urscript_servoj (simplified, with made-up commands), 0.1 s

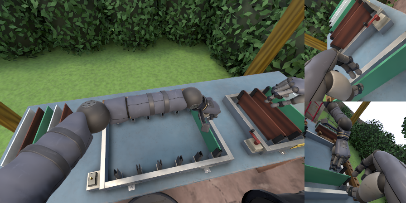R joints -4 62 34 77 124 -103 -76, 384 -500 276, 18 47 -87, 32 81 50, 10, tips 15 29 125, 15 65 125, 6 43 74, -10 41 66, -21 39 60. L joints 69 -13 -88 73 57 -48 0, 432 -298 145, 19 -7 -98, -5 100 -8, 16, tips 14 -30 124, 24 -61 125, 6 -62 125, -10 -42 58, -22 -41 53. Torso joints 752. Base. Camera 127 -12 660, 64 -9 -76, -13 -99 0
right: servoj([-0.0723, 1.0860, 0.5884, 1.3381, 2.1708, -1.8054, -1.3205])
right: rq_move(227)
right: set_thumb([0.015, 0.029, 0.125])
right: set_index([0.015, 0.065, 0.125])
right: set_middle([0.006, 0.043, 0.074])
right: set_ring([-0.010, 0.041, 0.066])
right: set_little([-0.021, 0.039, 0.060])
left: servoj([1.1957, -0.2313, -1.5443, 1.2777, 1.0001, -0.8386, -0.0028])
left: rq_move(213)
left: set_thumb([0.014, -0.030, 0.124])
left: set_index([0.024, -0.061, 0.125])
left: set_middle([0.006, -0.062, 0.125])
left: set_ring([-0.010, -0.042, 0.058])
left: set_little([-0.022, -0.041, 0.053])
set_torso([0.752])
set_base([0.000, 0.000, 0.0000])

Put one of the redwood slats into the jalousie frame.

right: servoj([-0.0725, 1.0872, 0.5903, 1.3430, 2.1718, -1.8040, -1.3150])
right: rq_move(228)
right: set_thumb([0.015, 0.029, 0.124])
right: set_index([0.015, 0.064, 0.125])
left: servoj([1.2268, -0.0874, -1.5373, 1.4514, 1.0174, -0.8637, 0.0252])
left: rq_move(207)
left: set_thumb([0.015, -0.030, 0.124])
left: set_index([0.024, -0.063, 0.125])
left: set_middle([0.006, -0.063, 0.125])
left: set_ring([-0.010, -0.041, 0.063])
left: set_little([-0.021, -0.039, 0.056])
set_torso([0.751])
set_base([0.000, 0.000, 0.0005])
